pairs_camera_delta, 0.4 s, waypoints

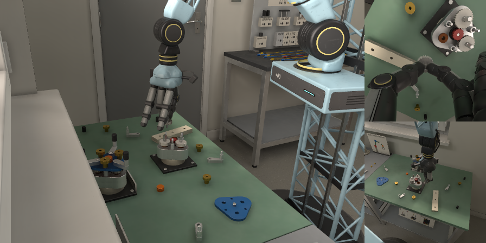R -51 -26 1130, -3 92 38, -43 33 -84, 1, tips 0 -13 175, 30 104 173, 0 12 177, -30 104 173. Base. Camera 562, 2 -92 -40

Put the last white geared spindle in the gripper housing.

position x=+23 y=+16 z=-51 rotation rx=-0.7 ry=-19.1 rz=-8.5 grip=-1 thumb thumb_x=+0 thumb_y=+19 thumb_z=-10 index index_x=+0 index_y=+5 index_z=-3 middle middle_x=+0 middle_y=-29 middle_z=-17 ring ring_x=+0 ring_y=+4 ring_z=-2 | base forward=+0 left=+0 turn_left=+0.0
